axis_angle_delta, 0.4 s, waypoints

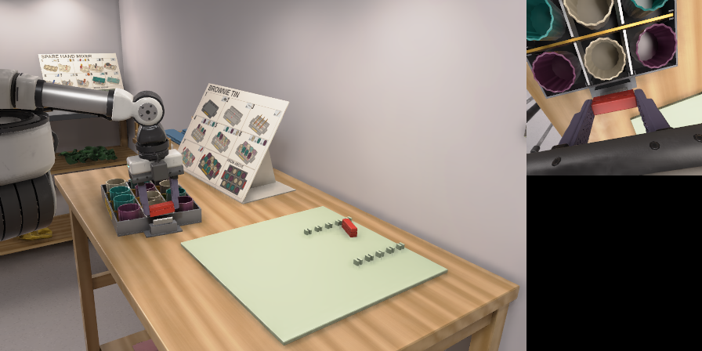R 549 259 68, 8 0 -100, 99 -12 8, 55. Base. Camera 218 -647 467, 53 79 -32, 84 -55 3

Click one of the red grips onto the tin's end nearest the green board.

position: -0.3 -0.1 -1.0; rotation: -0.03 -1.00 0.02 3.0; gripper: 4.7
